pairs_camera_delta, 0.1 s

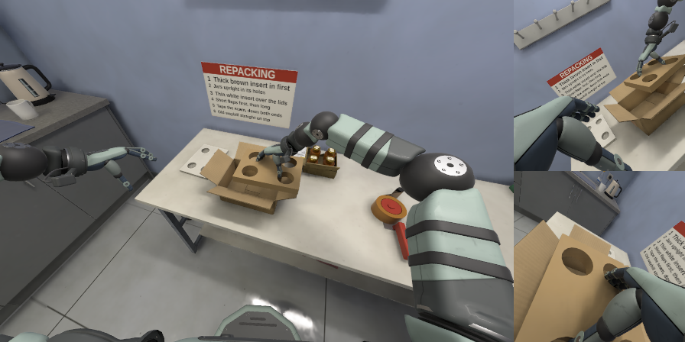R 44 -10 635, -12 78 61, -71 -50 50, 81, tips 12 -12 102, 17 95 101, 3 90 105, -10 94 100. L -322 4 476, 42 56 71, -36 82 -44, 81, tips 13 10 103, 18 -89 104, 3 -89 105, -11 -90 102. Base. Head 2 46. Camera 646, 0 -69 -72

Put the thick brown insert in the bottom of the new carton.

R: position x=-46 y=-16 z=+17 rotation rx=+0.5 ry=+1.1 rz=+1.1 grip=-4 thumb thumb_x=-1 thumb_y=+16 thumb_z=+3 index index_x=+1 index_y=-10 index_z=+3 middle middle_x=+0 middle_y=-9 middle_z=+1 ring ring_x=-1 ring_y=-5 ring_z=+2 | L: position x=+0 y=+0 z=+0 | base forward=+0 left=+0 turn_left=+0.0 | head pan=+0.1 tilt=+0.1
